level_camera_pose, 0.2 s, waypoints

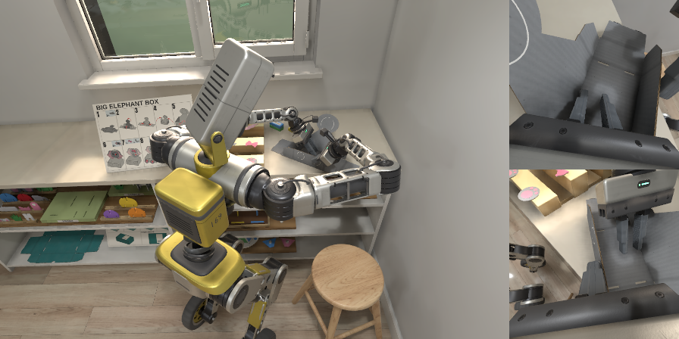R 207 872 1009, -48 75 46, 56 -14 82, 0. L 221 906 1110, 54 80 -27, -45 0 -89, 24. Base. Camera 923, -4 67 74, 100 5 0
R552718502452575546556486582000 L555726527554580473455500411024 B500500500

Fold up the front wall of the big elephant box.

R554719493462578549555476580000 L555726527553580473455500411024
